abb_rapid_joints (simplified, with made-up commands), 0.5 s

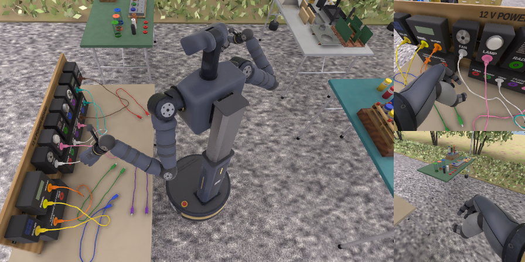R joints -19 51 46 128 74 -80 41, 407 -397 1117, 18 50 -85, 94 -34 0, 13, tips 15 27 124, 16 67 126, 6 43 74, -10 40 66, -22 39 60. L joints -29 11 65 133 26 -82 67, 231 582 987, 54 -4 -84, 10 -99 11, 13, tips 15 -27 125, 15 -67 126, 7 -43 74, -10 -40 66, -21 -39 59. Torso joints 782. Base. Camera -515 529 2057, 43 -37 -82, -59 -80 6
T_ROB_R: MoveAbsJ [-19.2,50.9,46.3,128.3,73.8,-80.0,41.2], v10, fine, tool0;
T_ROB_R: g_MoveTo 13.1;
T_ROB_R: Set_thumb [15.1,27.2,123.9];
T_ROB_R: Set_index [15.6,67.4,125.8];
T_ROB_R: Set_middle [6.1,43.2,74.4];
T_ROB_R: Set_ring [-10.1,40.0,66.5];
T_ROB_R: Set_little [-21.7,39.3,60.1];
T_ROB_L: MoveAbsJ [-28.9,11.1,65.4,132.7,25.5,-82.3,67.1], v10, fine, tool0;
T_ROB_L: g_MoveTo 13.2;
T_ROB_L: Set_thumb [14.9,-26.9,124.6];
T_ROB_L: Set_index [15.0,-67.1,125.6];
T_ROB_L: Set_middle [6.6,-43.2,74.0];
T_ROB_L: Set_ring [-10.2,-40.1,65.8];
T_ROB_L: Set_little [-21.2,-39.4,59.3];
Set_torso [781.9];
Set_base [0.0,0.0,0.0];

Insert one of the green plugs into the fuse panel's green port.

T_ROB_R: MoveAbsJ [-19.2,51.0,46.2,128.4,73.7,-80.0,41.3], v10, fine, tool0;
T_ROB_R: g_MoveTo 13.0;
T_ROB_R: Set_thumb [15.2,27.1,123.9];
T_ROB_R: Set_index [15.6,67.1,125.0];
T_ROB_R: Set_middle [6.0,43.2,74.5];
T_ROB_R: Set_ring [-10.2,40.1,66.2];
T_ROB_R: Set_little [-21.4,39.3,60.1];
T_ROB_L: MoveAbsJ [-42.4,9.2,69.6,119.3,65.2,-62.4,26.8], v150, fine, tool0;
T_ROB_L: Set_thumb [14.8,-27.0,124.0];
T_ROB_L: Set_index [14.8,-66.8,125.6];
T_ROB_L: Set_middle [6.1,-43.3,73.7];
T_ROB_L: Set_ring [-10.3,-40.2,65.3];
T_ROB_L: Set_little [-21.0,-39.6,59.0];
